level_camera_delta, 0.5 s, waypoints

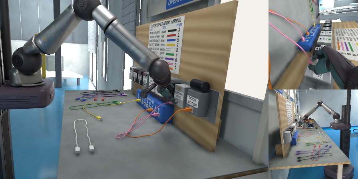R 191 228 866, 68 69 23, -32 0 95, 3, tips 18 35 124, 17 60 125, 7 45 63, -10 43 55, -22 42 50. Base. Camera 392, 1 21 98, 100 -6 0

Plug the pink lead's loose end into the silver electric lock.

R506500503500500500497t500516494i502484494m500500500r500500500l500500500 B500500500
